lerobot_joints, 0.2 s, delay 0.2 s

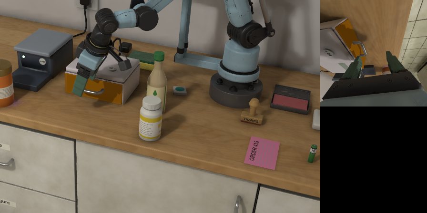R joints 47 27 125 -19 80 43, 258 -378 88, -12 -34 -93, 99 0 -13, 71. Camera 1381 139 760, -83 -22 -51, -30 95 7
{"j1.pos": 47.0, "j2.pos": 27.0, "j3.pos": 125.5, "j4.pos": -19.1, "j5.pos": 80.4, "j6.pos": 43.3, "grip.pos": 75}

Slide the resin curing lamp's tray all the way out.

{"j1.pos": 47.4, "j2.pos": 28.2, "j3.pos": 128.0, "j4.pos": -19.2, "j5.pos": 80.4, "j6.pos": 43.2, "grip.pos": 75}
